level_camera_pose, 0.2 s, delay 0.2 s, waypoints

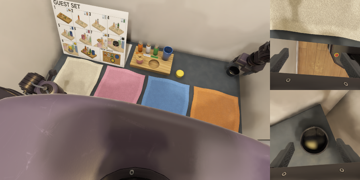R 597 627 384, 14 97 20, 83 -1 -56, 89. L -388 635 201, 0 100 0, 97 0 -24, 110. Base. Head 14 68. Camera 1477, 0 93 37, 100 0 0
R649657346514597520583499444089 L403659300500600500597500476110 B500500500 E500500

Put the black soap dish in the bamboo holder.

R649662347514597520583499444089
